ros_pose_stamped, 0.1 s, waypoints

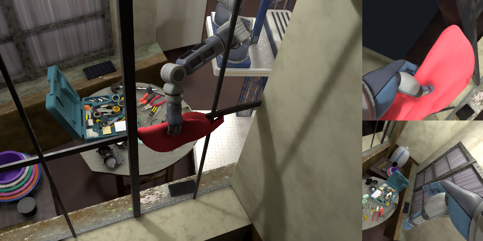R 502 54 1093, 0 0 -100, 100 0 0, 81, tips 13 -10 103, 18 89 104, 3 90 105, -11 90 102. L 562 735 716, 8 -3 -100, 17 -98 4, 20, tips 13 -22 105, 18 -54 105, 3 -55 105, -11 -54 102. Camera 642 1551 1801, -9 -62 -78, -100 6 7
right_pose: {position: {x: 0.5016, y: 0.0545, z: 1.0932}, orientation: {x: -0.707, y: -0.707, z: 0.001, w: 0.000}}
right_gripper: {position: 0.0806}
right_thumb: {thumb_x: 0.0125, thumb_y: -0.0103, thumb_z: 0.1033}
right_index: {index_x: 0.0178, index_y: 0.0890, index_z: 0.1043}
right_middle: {middle_x: 0.0033, middle_y: 0.0896, middle_z: 0.1053}
right_ring: {ring_x: -0.0106, ring_y: 0.0899, ring_z: 0.1022}
left_pose: {position: {x: 0.5616, y: 0.7346, z: 0.7164}, orientation: {x: 0.995, y: 0.085, z: 0.038, w: 0.017}}
left_gripper: {position: 0.0200}
left_thumb: {thumb_x: 0.0128, thumb_y: -0.0218, thumb_z: 0.1047}
left_index: {index_x: 0.0177, index_y: -0.0535, index_z: 0.1054}
left_middle: {middle_x: 0.0034, middle_y: -0.0552, middle_z: 0.1049}
left_ring: {ring_x: -0.0106, ring_y: -0.0539, ring_z: 0.1023}

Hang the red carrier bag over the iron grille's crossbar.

right_pose: {position: {x: 0.5013, y: 0.0541, z: 1.0927}, orientation: {x: -0.707, y: -0.707, z: 0.000, w: 0.000}}
left_pose: {position: {x: 0.5616, y: 0.7347, z: 0.7165}, orientation: {x: 0.996, y: 0.085, z: 0.036, w: 0.010}}
left_gripper: {position: 0.0115}
left_thumb: {thumb_x: 0.0128, thumb_y: -0.0268, thumb_z: 0.1047}
left_index: {index_x: 0.0177, index_y: -0.0486, index_z: 0.1054}
left_middle: {middle_x: 0.0034, middle_y: -0.0512, middle_z: 0.1050}
left_ring: {ring_x: -0.0106, ring_y: -0.0489, ring_z: 0.1023}
